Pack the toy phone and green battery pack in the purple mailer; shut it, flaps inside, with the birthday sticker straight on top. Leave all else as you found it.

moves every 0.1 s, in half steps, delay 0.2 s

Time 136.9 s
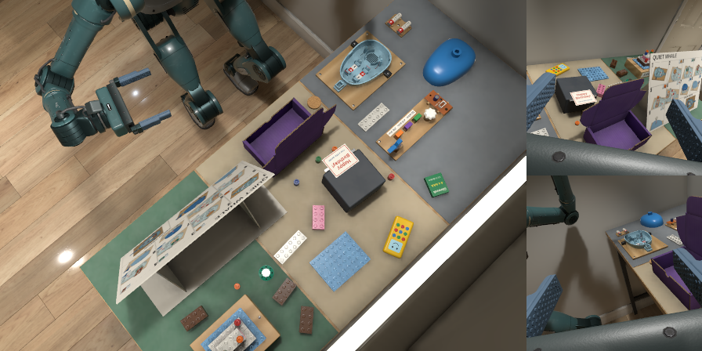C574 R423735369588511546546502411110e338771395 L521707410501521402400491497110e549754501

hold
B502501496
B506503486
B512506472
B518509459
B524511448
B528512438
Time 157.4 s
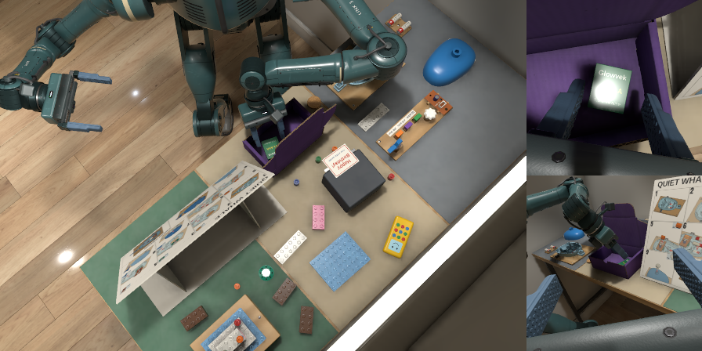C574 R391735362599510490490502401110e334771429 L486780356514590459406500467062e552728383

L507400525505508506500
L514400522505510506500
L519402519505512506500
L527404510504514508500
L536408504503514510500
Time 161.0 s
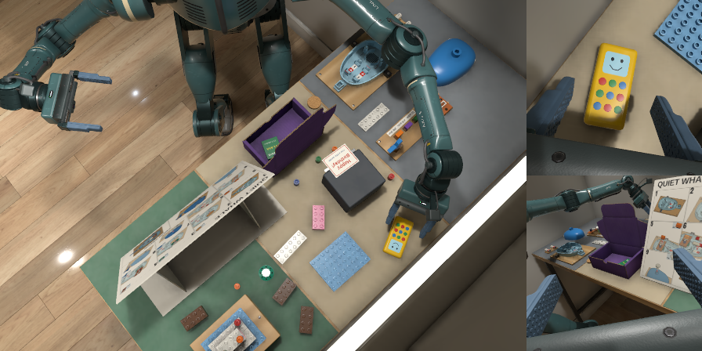C574 R391735362599511490490502401110e334771429 L569785295478584450409500541076e567740396

L492540487
L493542485
L493538485
L494528488
L498516493
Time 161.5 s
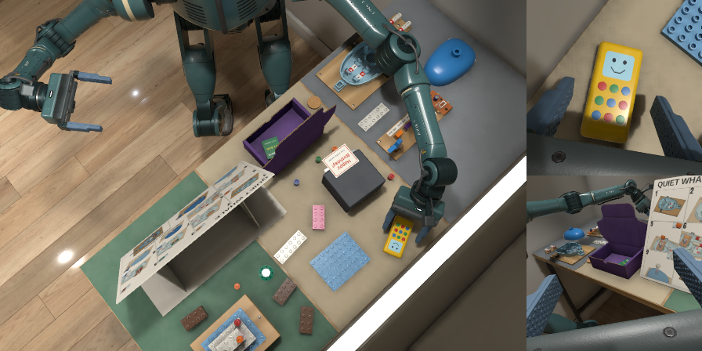C574 R392735362599511490490502401110e334771429 L568793293477584450409500541076e562743392

hold
hold
L500500500500500500460
L500500500500500500460
L499500502500500500460
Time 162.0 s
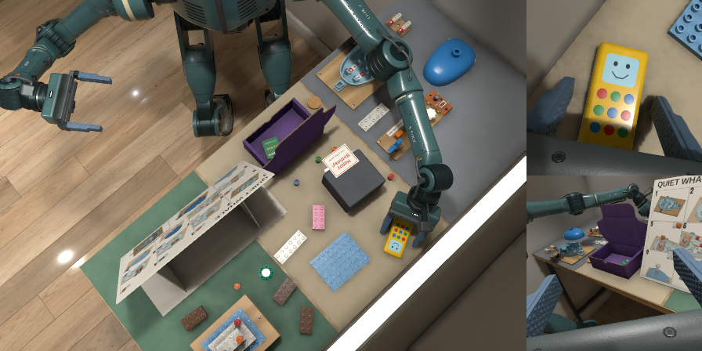C574 R392735362599511490490502401110e334771429 L568797291477584450409500541076e558744390

L500500500500500500460
L500500500500500500460
L500500500500500500490
L500498500500500500490
L503482502500500500490
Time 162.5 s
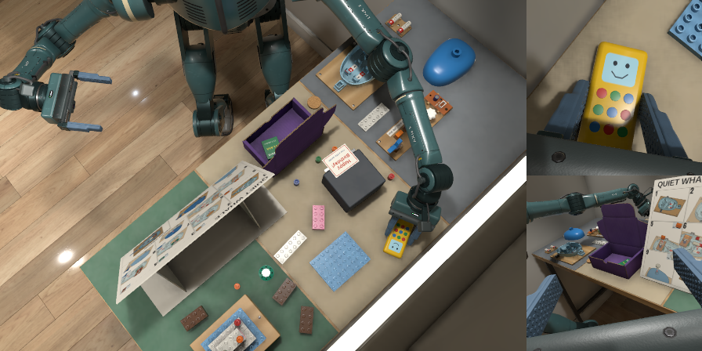C574 R391735362599511490490502401110e334771429 L568797291477584450409500541049e559744390

L504462505
L505440511
L505428511
L505438511
L502456507
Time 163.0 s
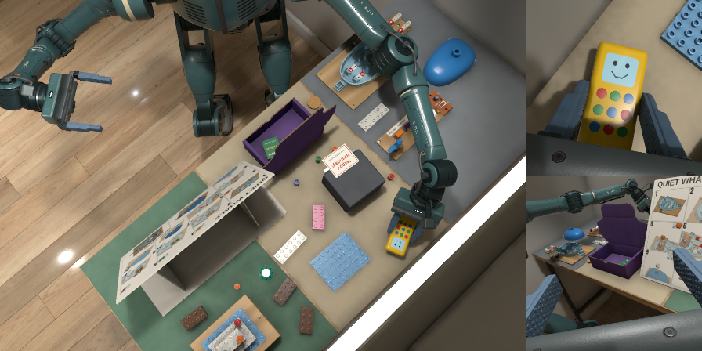C574 R392735362599511490490502401110e334771429 L568789292478584450409500541049e562741392

L500478503
hold
hold
L486492505500496500500
L469482512500492500500
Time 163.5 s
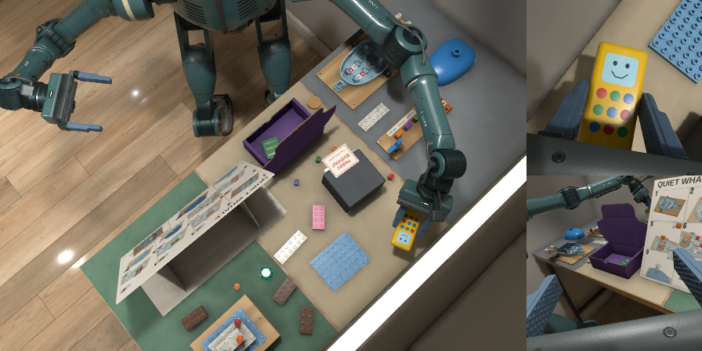C574 R391735362599511490490502401110e334771429 L569779294477584450409500541049e565737394

L448468524500488500500
L430460531499484502500
L424454534499482502500
L425456532502482501500
L442466525502486501500
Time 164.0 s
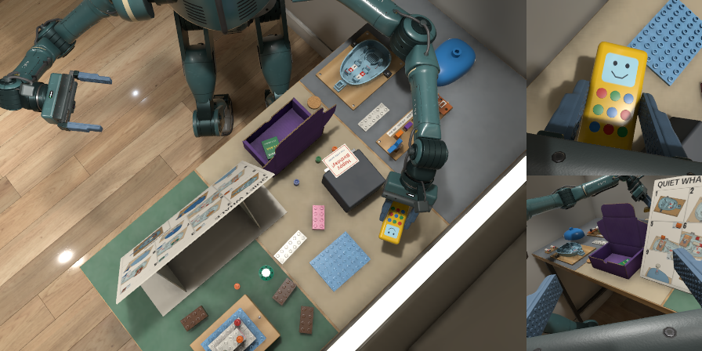C574 R392735362599511490490502401110e334771429 L559773298482584448406501533049e572736401

L463480517499492502500
L483490507499496502500
L494496501
hold
hold
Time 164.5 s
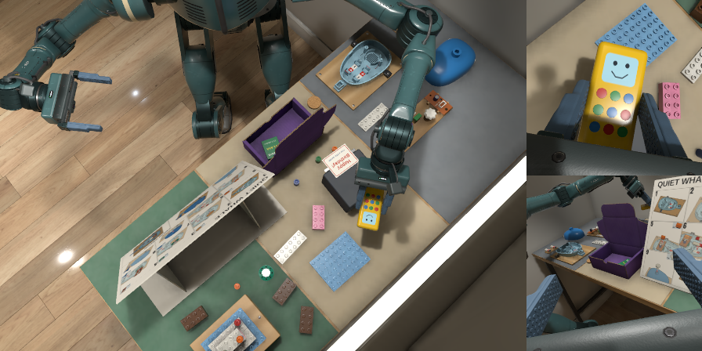C574 R392735362599511490490502401110e334771429 L546765304488583446402500522049e574733404

hold
B497497506
B492491516
B487484526
B483478536
B479473545
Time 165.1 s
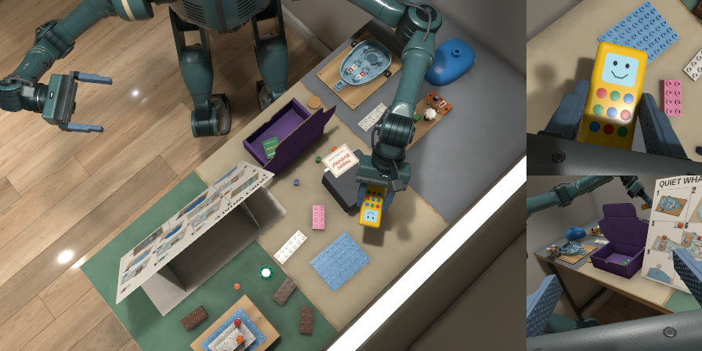C574 R392735362599511493492502400110e333771428 L547765307489584446402500520049e573733407

B476469551
B474466555
B473464558
B473464559
B474466557
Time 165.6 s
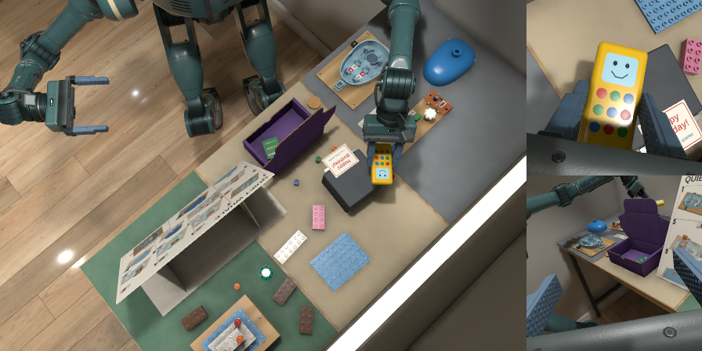C574 R393735362599511510510502400110e323771417 L555765335499583445400500503049e564733438

B475468552
B478472546
B482477538
B487483529
B491489519
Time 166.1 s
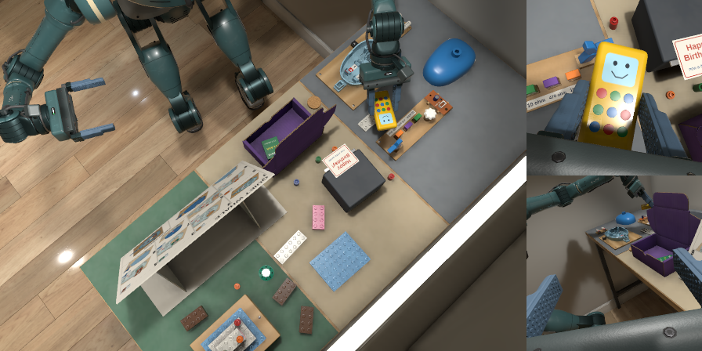C574 R393735363595510530530502405110e314771402 L557765370510583446402500482049e545733472

B496495508
hold
hold
hold
hold
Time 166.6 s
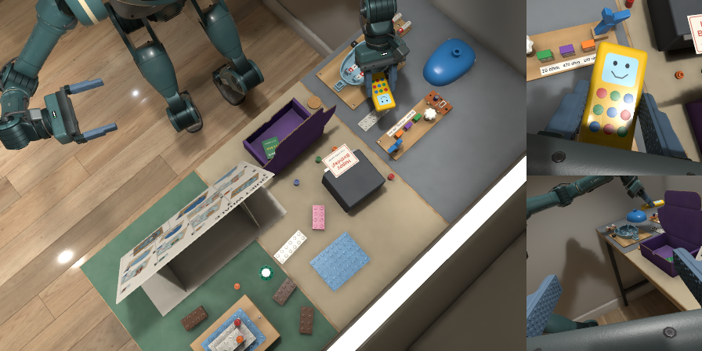C574 R393735362593511536536502407110e312771397 L557765380513583446403500476049e538733481

hold
hold
R500508500e500508500 L500508500e500508500
R500524500e500524500 L500522500e500524500
R500534500e500534500 L500534500e500534500
R500528500e500530500 L500530500e500530500
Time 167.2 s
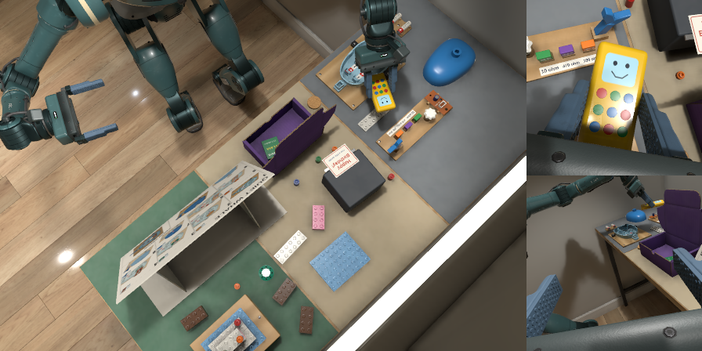C574 R393736362593511536536502407110e312772397 L557767380513583446403500476049e538734481

R500514500e498516499 L500516500e500518500
R500504500
hold
hold
hold
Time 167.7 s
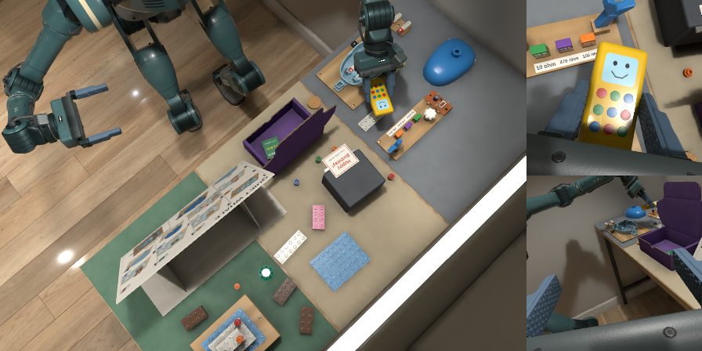C574 R393741362593510536536502407110e312778397 L557772380513583446403500476049e538740481

L487498511502496501500
L471494523503492500500
L449492540503486500500
L432490549504480501500
L418490552507476500500
L410492546507476500500
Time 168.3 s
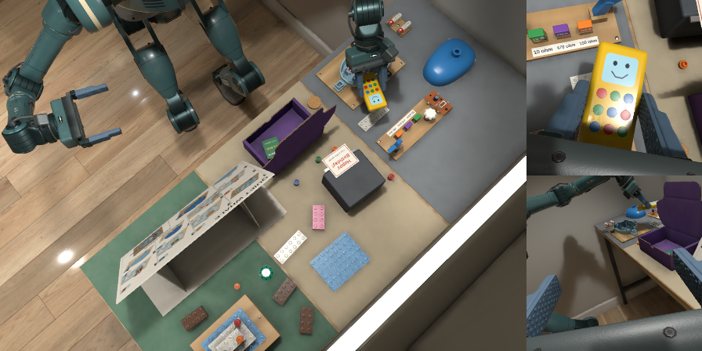C574 R393741362593511536536502407110e312777397 L550771384517584448405501470049e539739486

L403496531504474501500
L401500514503474500500
L401504490501476498500
L406506466498478499500e481494410
L414508445497482500500
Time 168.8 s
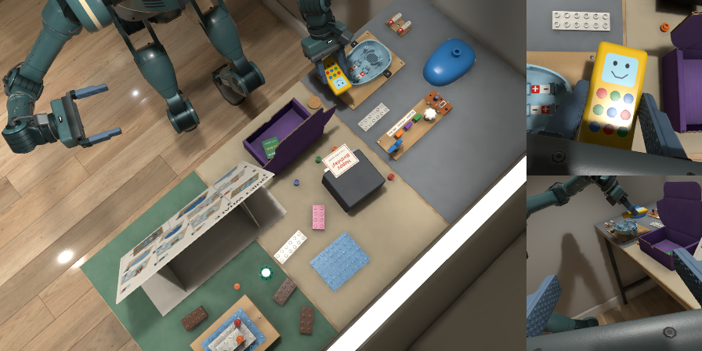C574 R393741362593511536536502407110e312777397 L526769394528586457414503449049e539738485

L423506432496486499500
L434508427494490498500
L446508428493492500500
L461506445494494501500
L474504464
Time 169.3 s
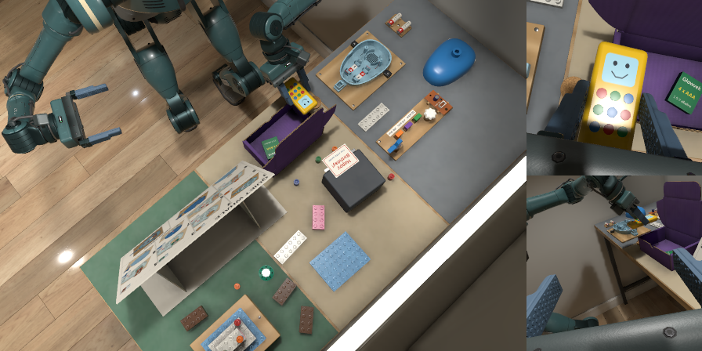C574 R393741362593511536536502407110e312778397 L504771379536584460424502436049e530738458

L489502482
L496500495498500499500
hold
hold
L508512493
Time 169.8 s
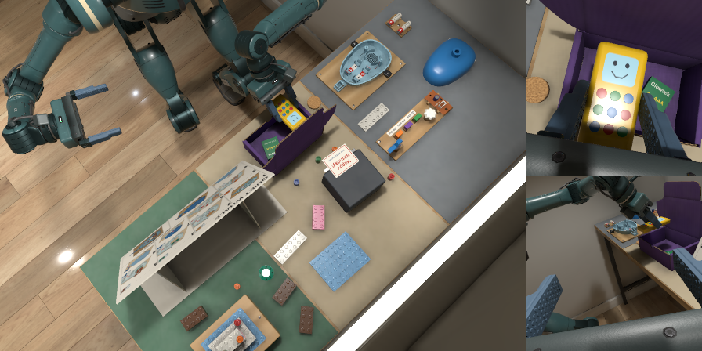C574 R393741362593511536536502407110e312778397 L498772370537583459426500433049e524738449

R503500500499500502460 L513526485502500501500
R512502497498500506460 L517542480503498502500
R527504493495498511460 L518554479
R549506486489496519460 L513562485
R565508483486496527460 L506562495
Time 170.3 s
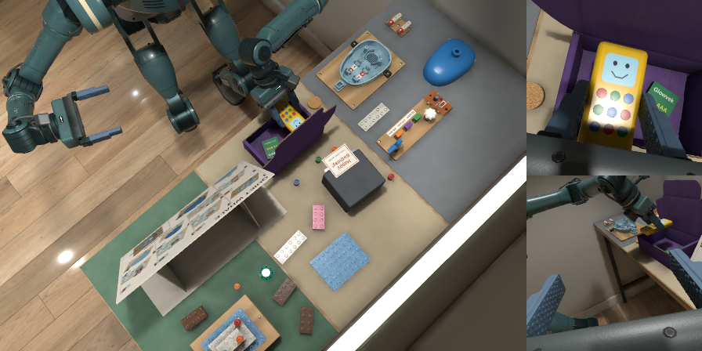C574 R394742362593513536536502407099e311777396 L500777367537584460426500433049e524741449

R567506482486496529460 L501550498
R563506481486496527464e535448439 L501536498
R562504479486498527500e567484435 L501528498
R570504479486496529500e589494429 L502528501
R577504479485496531500e599484429 L500522500500500500510
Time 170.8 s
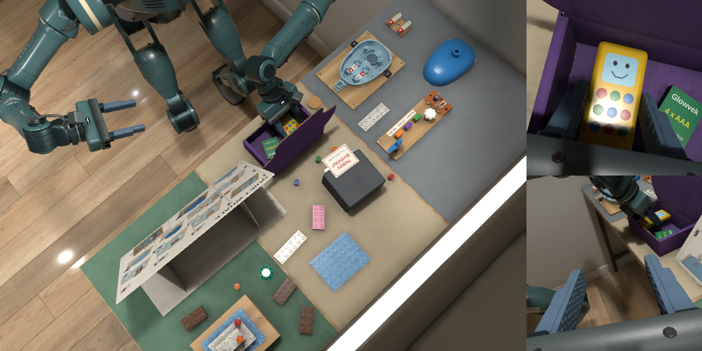C574 R410743358585537537540500408054e315761381 L502792365537584460426500433049e523747449

R577504479482496531500 L500508500
R577502479482496531500 L499492502
R578502478482496531500 L499476502
R577504479484494533500 L498452503
R577504479484494533500 L494428505
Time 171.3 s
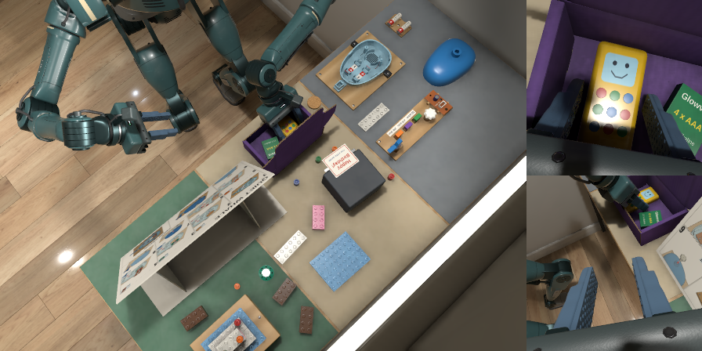C574 R431745352569565532544498410036e341755363 L502795365537584460426501432059e523749449

R580506479482496531500 L507426515500500500477
R581508480482496531500e599430493 L529442528
R581510480482494531500e599426503 L545470537
R580510479482494531500e601424517 L549496538
R580514479483494530500e609430530 L538520525502502501500
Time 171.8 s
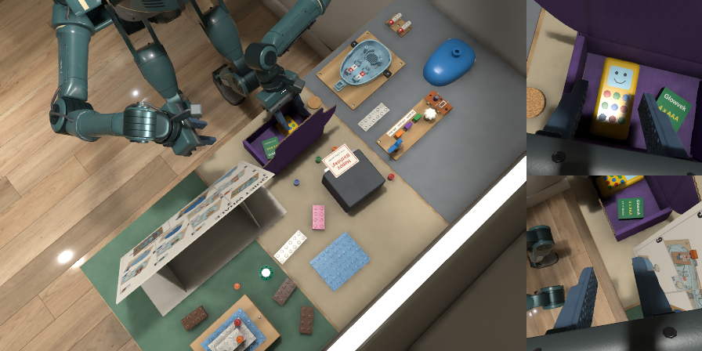C574 R452746346543587523549499413036e371740357 L504779369537584460426500433046e526742452

R579516480483496527500 L523536509
R568516485486496522500 L510544500500500500500
R550512489491496516500 L505540496
R530508492493498510500 L502528497
hold
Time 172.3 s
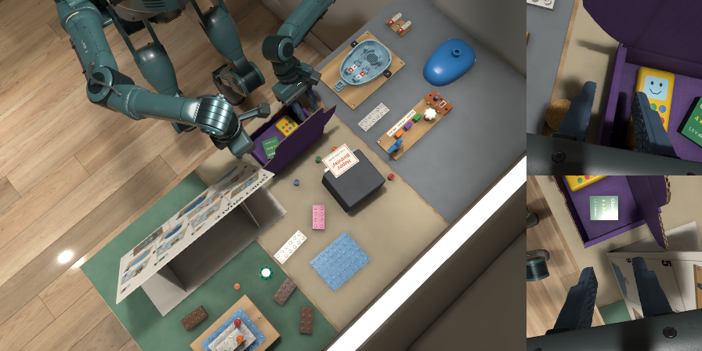C574 R473750341516598510554500416036e401722366 L512785374536584460426500433036e530744460

hold
hold
hold
L500500500
L500500500500500500495
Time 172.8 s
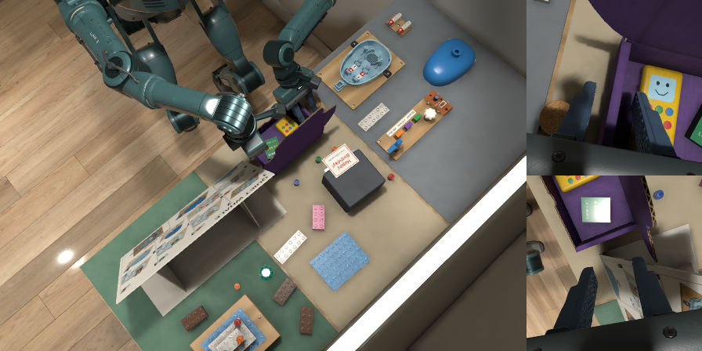C574 R477751340512599507554500416036e409720371 L513788374537584460426500433036e530746460

hold
L500500500500500500495
L500500500500500500495
L500500500500500500495
L500500500500500500495
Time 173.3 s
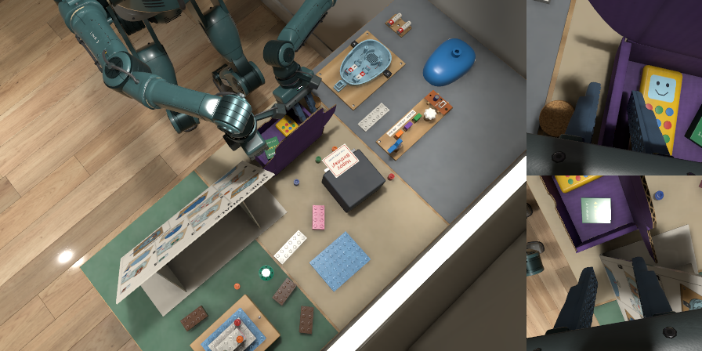C574 R477751340512599507554500416036e408720371 L513788374537584460426500433026e530746460

L500500500500500500495
L500500500500500500495
L500500500500500500495
L500500500500500500495
L500500500500500500496
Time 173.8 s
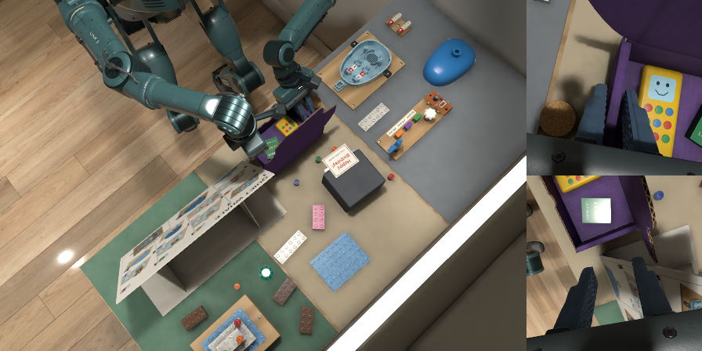C574 R477751340512599507554500416036e408720371 L513788374537584460426500433013e530746460

L500500500500500500497
hold
L500500500500500500497
hold
L505500506500502500500
L512500514500504500500
L513500517500506500500
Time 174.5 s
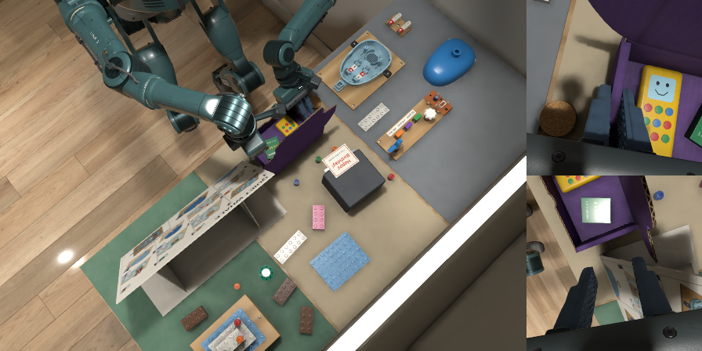C574 R477751340512599507554500416036e408720371 L513788374536584460426500433009e530746460

L511500515500510500500
L503500512500514500500
L497500510500516500500
L494500508500514500500
L495500506500512500517
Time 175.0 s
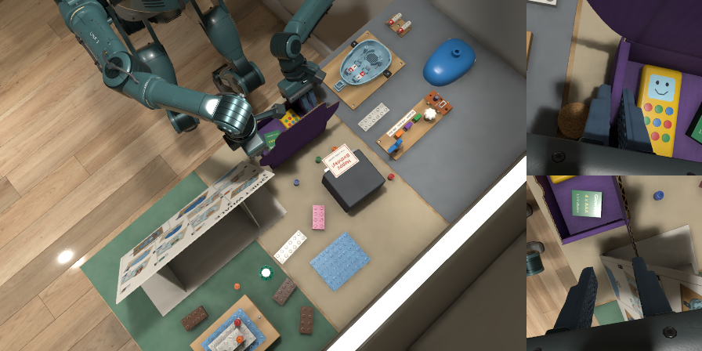C574 R477751340512599508554500416036e408720371 L515788378533584456420500440009e533746466

L498500503500508500500
hold
L500500500
hold
hold
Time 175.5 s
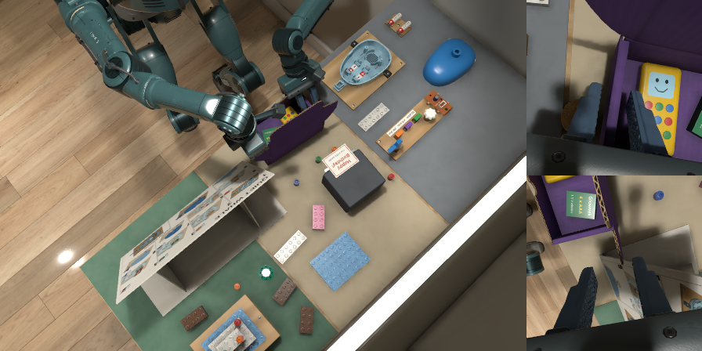C574 R477751340512599507554500416036e408720371 L514788379529584454416500447026e534746469

L499484502
L496464505500502500500
R500500500 L495444506503508500500
L497438508506516499510e507460508
L499446504507524498500e506468509
L503462502508530499500e504476508
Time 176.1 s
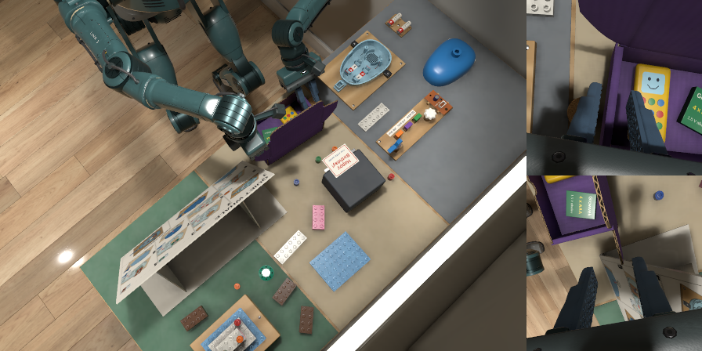C574 R477751340512599508554500416036e408720371 L513779380528584454413501450026e535743470

L504472501511532498500e504480508
L504470501510534497500
L506468502510534497500
L509470501510534497500
L509470501510534497500
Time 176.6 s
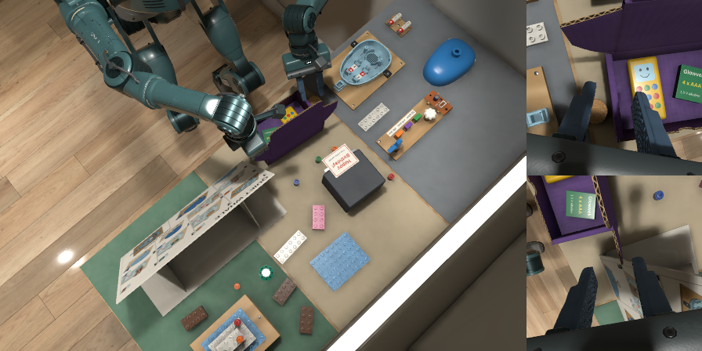C574 R477751340512599508554500416036e409720372 L514769381516588455403506478036e536736472

L510468503510534497500
L510470503512532497500
L510470503512532497500
L510472500510534497500
L513474499510534497500
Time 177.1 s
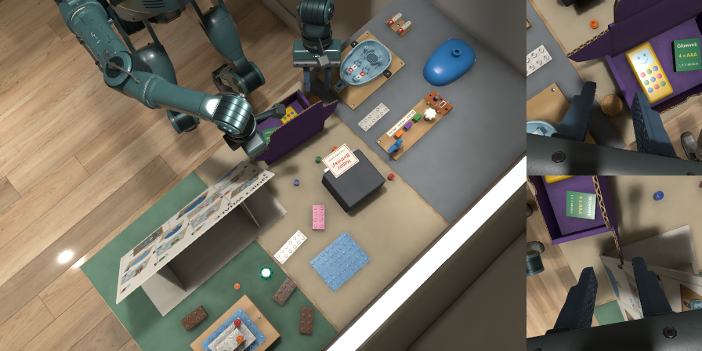C574 R477751340512599507554500416036e409720372 L517761382505592461401509510036e536732472

L513474499510534497500
L514476498510534497500
L514480495512534497500
L513482492512532497500
L515484489511532498500
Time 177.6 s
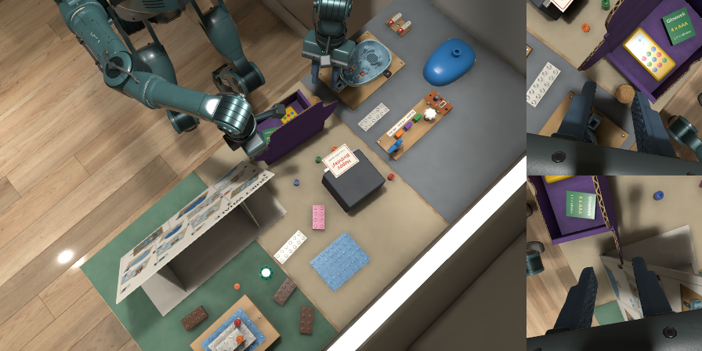C574 R477751340512599507554500416036e409720372 L520754381495595470410509543036e534728468

L517486487510534497500
L516492482511534495500
L515496479511532495500
L516500475510532497500
L514502473510530497500
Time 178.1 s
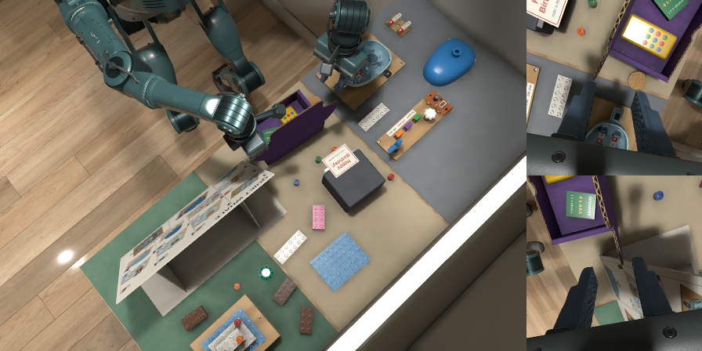C574 R477751340512599507554500416036e409720372 L524750377490598483428505569036e529724458

L511504478508522499500
L508504486506514499500
L505502494
hold
L500500500498500499500
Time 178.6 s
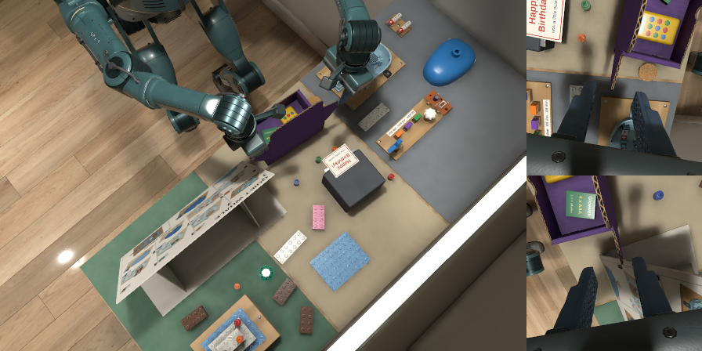C574 R477751340512599507554500416036e409720372 L527751372488599493444499583036e520720446

hold
hold
R502518497500498500500 L500512500
R506534495500496500500 L499524502
R511546495 L497534500
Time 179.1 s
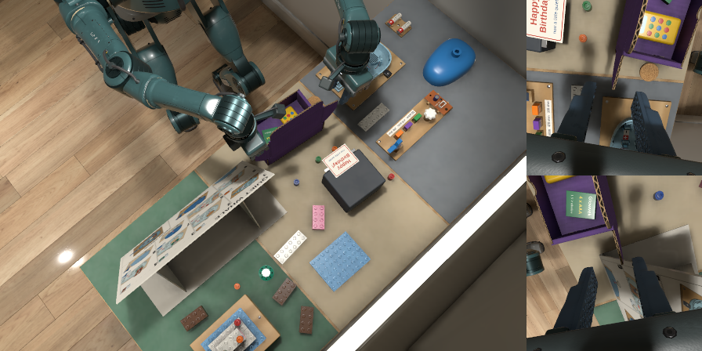C574 R477751340512599507555500416036e409720372 L527751372489599492444500583036e520720446

R510546500 L496540499
R508542503 L494540498
R506534505 L492538497
R503520502 L494530495
L495524496
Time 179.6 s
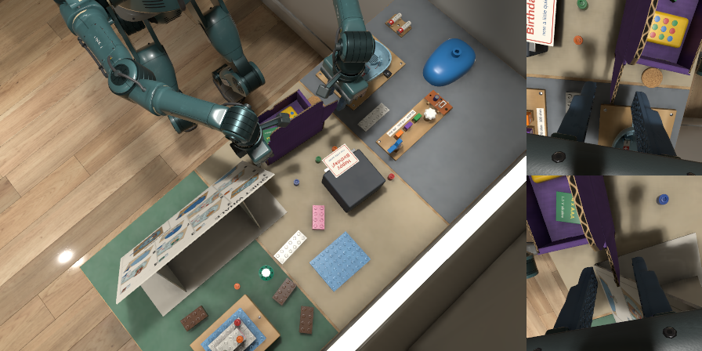C574 R480763340512599508556500417036e409726371 L526761372489599492444500583036e522725448

hold
L498504499
hold
R500500500500500500494 L500500500502500501494
hold
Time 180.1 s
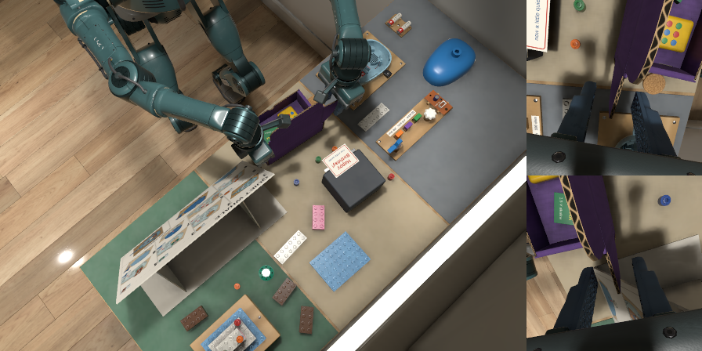C574 R480764340512599508556500417036e409728370 L525765371489599492444500583036e523728448

L500498500500500500494
R500500500500500500494
L500500500500500500494
R500500500500500500494
L500500500500500500494
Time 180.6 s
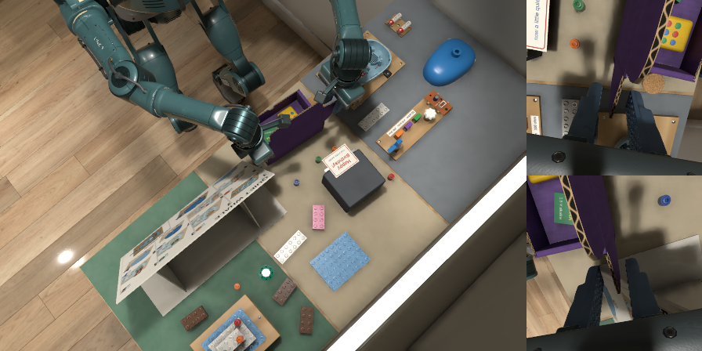C574 R480764340512599508556500417024e409728370 L525765371488599493444500583021e523728447

R500500500500500500494 L500500500
L500500500500500500495
R500500500500500500496
L500500500500500500497
R500500500500500500497
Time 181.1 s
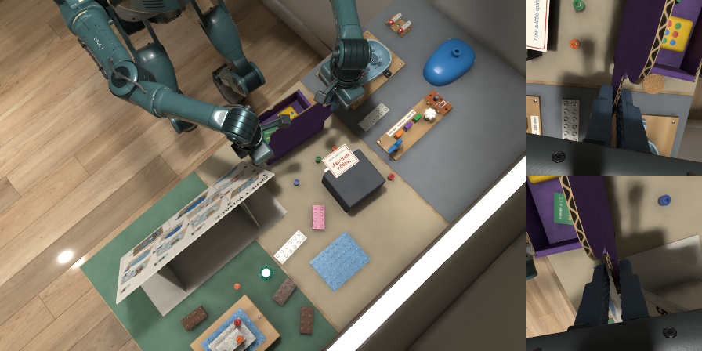C574 R480764340512599508556500417008e409728370 L525765371488599493444499583006e523728447

hold
hold
R499500502500506500500 L499500502500492500500
R498500506500522500500 L496500505500478500500
R497500508500532500504 L495500506498468499500
